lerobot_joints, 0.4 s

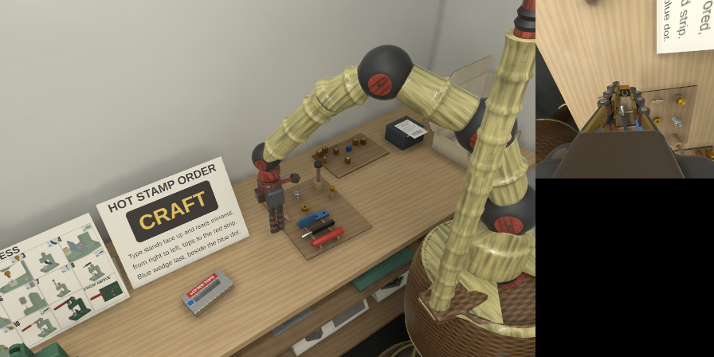R joints -47 25 30 85 -1 40 -46, 446 441 127, 0 -1 -100, 100 6 0, 19. Torso joints 289. Base. Camera -419 681 1113, 72 -20 -66, -34 -94 -9
{"j1.pos": -46.9, "j2.pos": 25.2, "j3.pos": 29.7, "j4.pos": 84.9, "j5.pos": -0.8, "j6.pos": 40.1, "j7.pos": -45.8, "grip.pos": 14, "t1.pos": 288.9, "forward.pos": 0.0, "left.pos": 0.0, "turn_left.pos": 0.0}

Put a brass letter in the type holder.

{"j1.pos": -55.3, "j2.pos": 33.8, "j3.pos": 25.6, "j4.pos": 74.4, "j5.pos": -0.2, "j6.pos": 45.6, "j7.pos": -49.6, "grip.pos": 0, "t1.pos": 288.9, "forward.pos": 0.1, "left.pos": 0.1, "turn_left.pos": 0.0}
